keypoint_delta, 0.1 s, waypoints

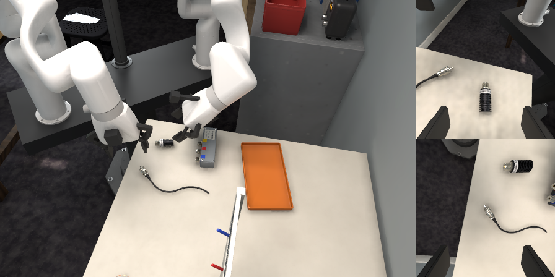R -192 721 554, 16 99 -1, 98 -16 7, 89. L -65 766 682, -72 69 -8, -11 0 99, 89. Camera 856, 3 77 64, 100 -4 0

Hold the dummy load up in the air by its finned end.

R546520475479490470460516549 L500499500500501499500501499
